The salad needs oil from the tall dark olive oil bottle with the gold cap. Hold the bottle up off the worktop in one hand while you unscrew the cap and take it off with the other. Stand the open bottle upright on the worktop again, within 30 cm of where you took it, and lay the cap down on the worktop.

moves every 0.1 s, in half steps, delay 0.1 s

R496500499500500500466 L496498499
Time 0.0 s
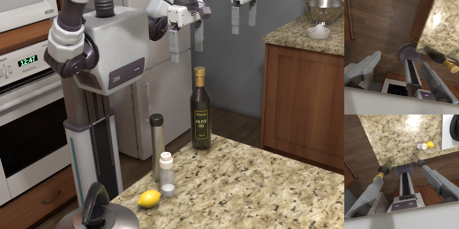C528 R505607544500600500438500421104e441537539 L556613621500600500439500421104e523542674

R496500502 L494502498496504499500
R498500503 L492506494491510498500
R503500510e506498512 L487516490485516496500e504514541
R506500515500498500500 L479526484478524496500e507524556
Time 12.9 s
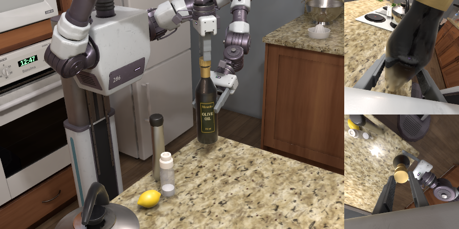C528 R519620567501600501472500596032e450536554 L516660563451543424416501555069e558585664

R494498498497378500500
R494498498497378500500e505500504
R494496498498378499500e507504501
R494496498498378499500e507504498
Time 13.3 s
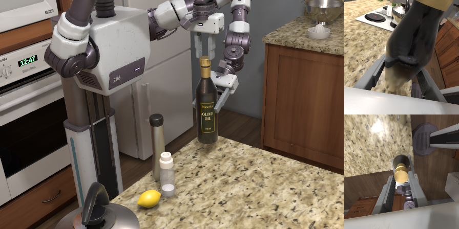C528 R519620567501600501411500546032e450536555 L517660563451543424416500555069e558585663

R495496496500386500500
R494496498499424502500
hold
hold
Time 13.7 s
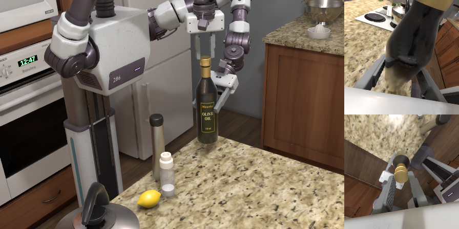C528 R519620567500600501401501484032e450536555 L517660563451543424416500555069e558585664

R496498499
hold
R495492496e508506493
R494480498e506504495
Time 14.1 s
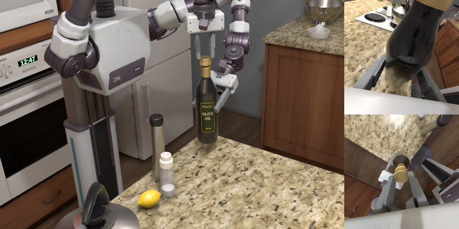C528 R519620567500600501401500483032e450536556 L517660563451543424416500555069e558585664

R496468499e503502500
R496462499
R498472496500500500500 L496498502
R500494490 L496504502
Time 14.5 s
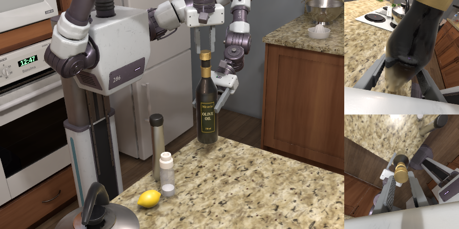C528 R519614566500600501401500484032e450536556 L517660563450542424416500555069e558585664

R508522473 L496514502
R516546454 L497528500
R523562437 L498538499
R528572428 L498540499
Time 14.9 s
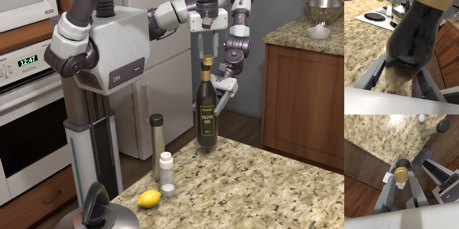C528 R521619561500600501401500484032e452537554 L516664563450542424416500555069e559588663

R529576424498500499500 L497534500e505516471
R529576424e550554452 L493524502e502500461
R528574425 L493516502e499494462
R528578425e552564452 L496508502e499496472
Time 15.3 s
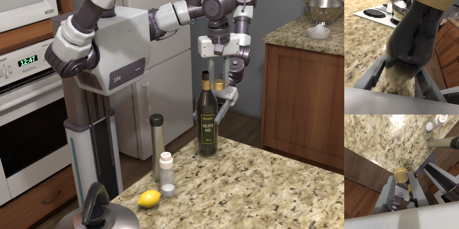C528 R529636545500600501401500483032e462548544 L516671563450542424416500555069e560591656

R527582430e550570455 L497504500
R525588436
R521594443 L497502500501500498535
R518598453
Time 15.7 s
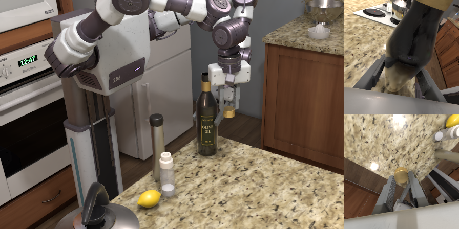C528 R534651533500600501401500484032e469557537 L516672563450542424416500555069e560591655

R513602464e540582465
R508608473
R505610481 L499498504
R503612490e533586477 L505492514
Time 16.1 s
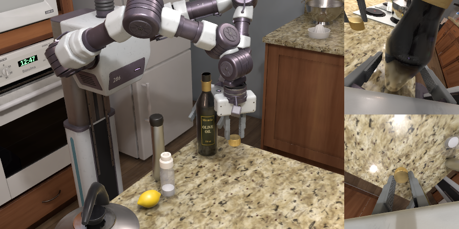C528 R537671526500600500401500484032e476571531 L516672563450542424416500555100e560591654

R500604497e529584479 L517482531e498500552
R496596502e524578486 L529470550e493492581
R496578502498500499500e519564495 L539462563e487484591
R496564502 L542460570e480474588
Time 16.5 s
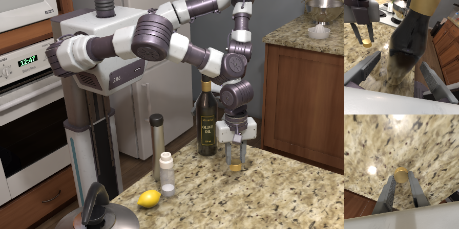C528 R537693525500600500401500484032e481589526 L522668571451542424416500555104e558588668

R497544500 L542460570e475474584
R496530499 L543460569e471478579
R496516499 L537464559e473484568
L527474544e480490545
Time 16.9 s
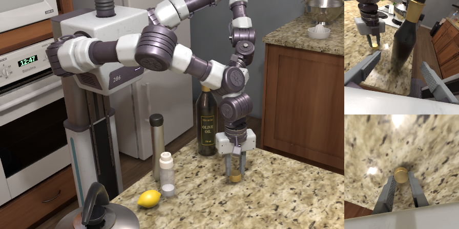C528 R537700525500600500401500484032e482594526 L530660585451542424416500555104e552584684

L513484525
hold
hold
hold
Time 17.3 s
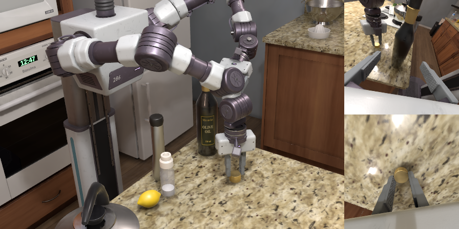C528 R537700525500600500401500484032e482594526 L532658588450542424416500555104e551583688

hold
R497498500
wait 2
L497498500
R497498500500500500524
hold
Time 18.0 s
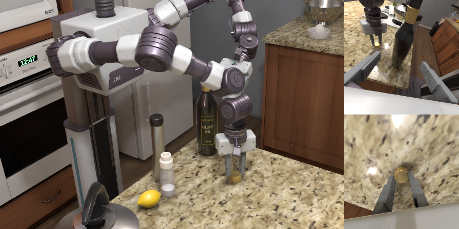C528 R537700525500600500401500484032e482594526 L532659588450542424416500555104e551583688

R496500499
hold
R496500499
hold
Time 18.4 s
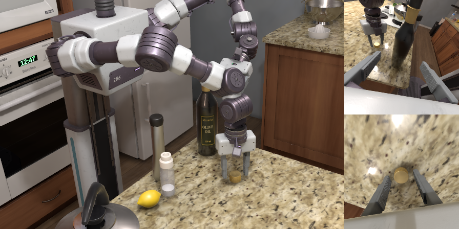C528 R537700525500600500401500484056e483594526 L532659588450542424416500555104e551583688

hold
R497492500
R497482500
R497464500
R497444500500500500540
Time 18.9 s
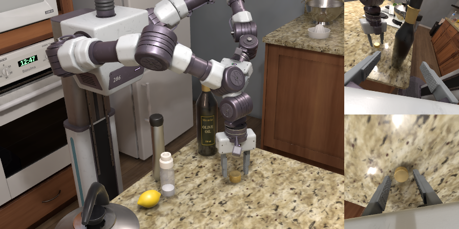C528 R537698525500600500401500484056e482593526 L532659588450542424416500555104e551583688

R496422499500500500540
R496408499500500500540
R496400499500500500539
R494400501
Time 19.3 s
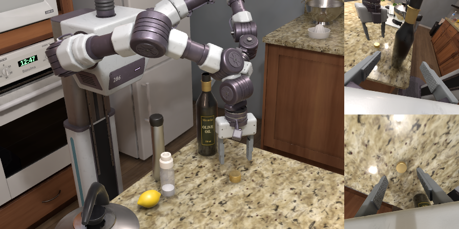C528 R537683525500600500401500483078e480584527 L532659588450542424416500555104e551583688

R497418500
R497444500
R496472499
R496490499
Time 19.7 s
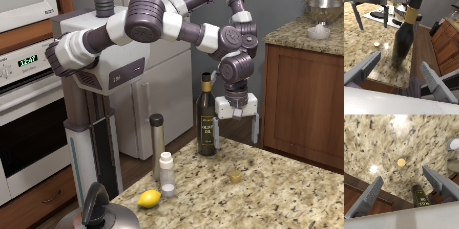C528 R537669525500600500401500484104e476574530 L532659588450542424416500555104e551583688

hold
hold
hold
hold
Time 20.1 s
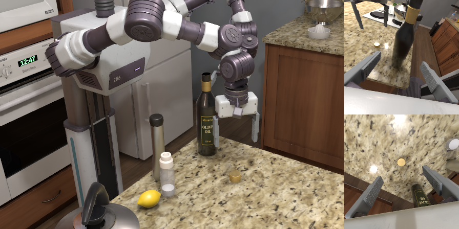C528 R537669525500600500401500484104e476574530 L532659588450543424416500555104e551583688

hold
hold
hold
hold
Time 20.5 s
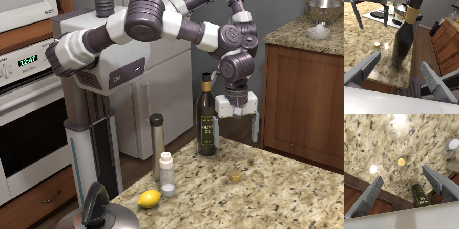C528 R537669525500600500401500484104e476574530 L532659588450542424416500555104e551583688

hold
hold
hold
hold
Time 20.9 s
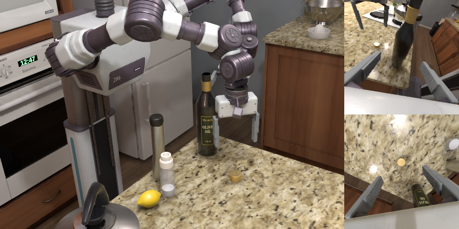C528 R537669525500600500401500484104e476574530 L532659588450542424416500555104e551583688

done
